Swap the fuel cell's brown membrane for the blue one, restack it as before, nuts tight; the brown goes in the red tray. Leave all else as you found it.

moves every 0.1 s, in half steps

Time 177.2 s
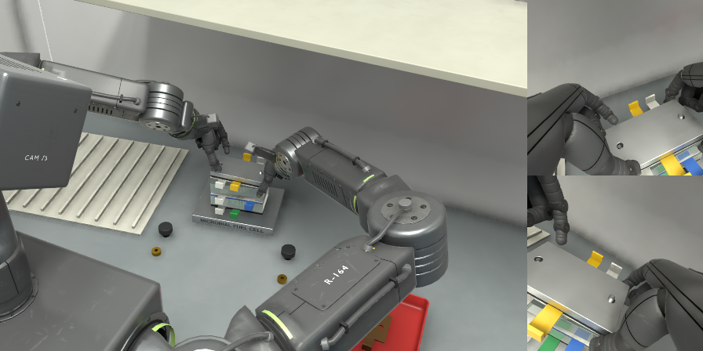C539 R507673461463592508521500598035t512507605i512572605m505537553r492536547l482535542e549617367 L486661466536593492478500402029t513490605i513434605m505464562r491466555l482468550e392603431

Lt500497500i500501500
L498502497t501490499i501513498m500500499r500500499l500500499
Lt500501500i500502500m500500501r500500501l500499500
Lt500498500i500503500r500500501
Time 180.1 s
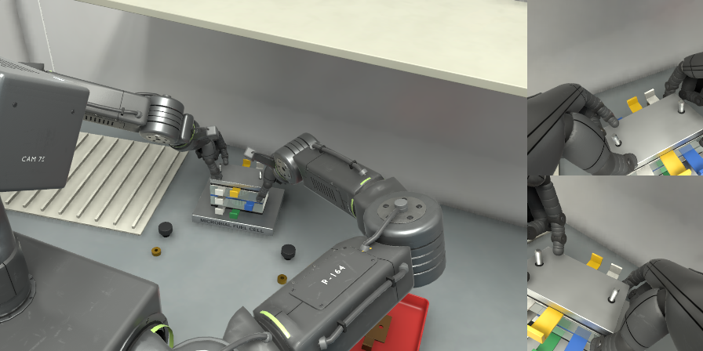C539 R507676461463592509521499598035t512508604i512572605m505537553r492536547l482535542e548618367 L486668466537593492478500402022t513485604i512436605m505464563r491466556l482467550e393607432

Rt500499500i500501500 L479468503500498500500t498514500i500486499e480478493
Rt500499500i500502500 L464454505t500507500i500492499
Rt499499500i500502500 L459454505t501501500i501500500
R498494497t500498500i500502500 L465460504i500503501
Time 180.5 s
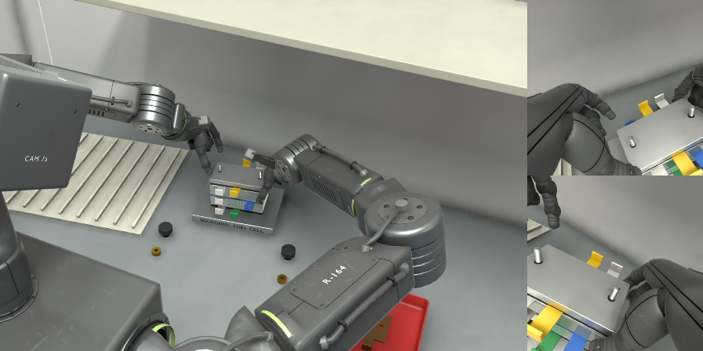C539 R507676461463592508521500598038t512505604i512575606m505537553r492536547l482535542e548618367 L481662467537593492479500402040t511496605i513424605m505464563r491466556l482467550e388603431

R502480496t500491500i500507500m500499503r500500501l500499503 L478474501t501498500
R507462496t500493500i500505500m500500505r500498505 L488488500
R515438494i500502500m500500505l501498505 Li500501500
R519420493499500498500t501500500m500500505r500499503l500499502
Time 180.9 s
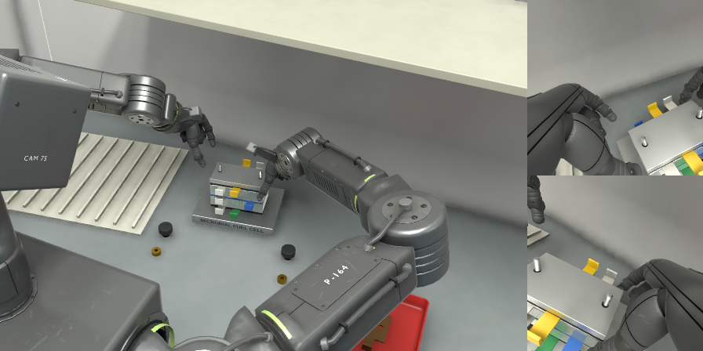C539 R508671461463592508521500598048t512498604i512581606m505537557r492534551l482534546e549616366 L479659467537593492479500402037t512495605i512427606m505464563r491466556l482467550e385602430

R521420492m500500505r500500502l500500501 L499498498
R518432494r500500502l500500501
R511456496
Rm500500501r500500502
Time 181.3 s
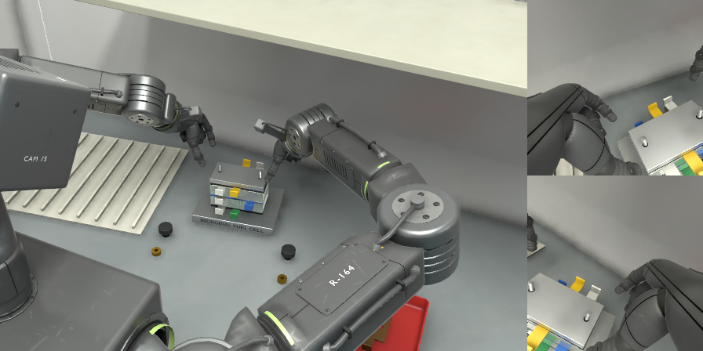C539 R512660460463593508521500598047t513498604i512579606m505537562r492534553l482533547e550612364 L479659467537593492479500402036t512494605i513427606m505464563r491466556l482467550e385602430

Rr500500502l500500501
Rl500500501
Rl500500501
Rl500500501
Ri501501500
Rt500498500i502504500m500501510
Rt500495500i505507500m499510528
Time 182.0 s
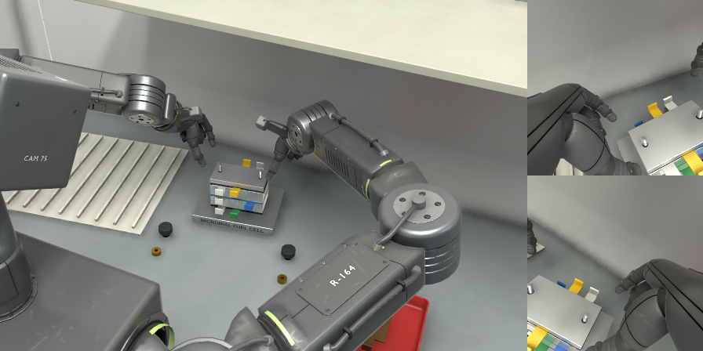C539 R512659460463593508521500598047t513498604i513580606m505536564r492534555l482533549e550612363 L479659467537593492479500402036t512494605i513427606m505464563r491466556l482467550e385602430

Rt500492499i506508499m499535540l501500501
Rt500493499i506506499m500547533
Ri503503499m501540517
Rm501526502
